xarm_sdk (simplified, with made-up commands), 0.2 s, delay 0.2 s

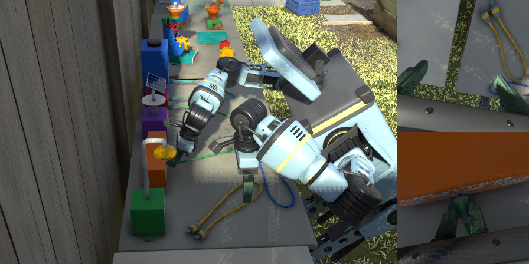R 628 26 853, 45 1 -90, 1 -100 -1, 19. L 430 403 1054, 0 0 -100, 0 -100 0, 110. Base. Camera 585 1311 1802, -3 -84 -54, -100 4 0
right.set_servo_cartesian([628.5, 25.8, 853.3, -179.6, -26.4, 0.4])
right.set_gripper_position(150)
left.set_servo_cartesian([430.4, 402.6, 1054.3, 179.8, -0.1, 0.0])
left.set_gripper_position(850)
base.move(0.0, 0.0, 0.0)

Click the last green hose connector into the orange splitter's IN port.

right.set_servo_cartesian([648.9, 19.2, 852.2, -179.6, -28.3, -0.1])
right.set_gripper_position(2)
left.set_servo_cartesian([431.3, 402.4, 1054.0, 179.7, -0.1, 0.0])
base.move(-0.1, 0.0, 0.0)
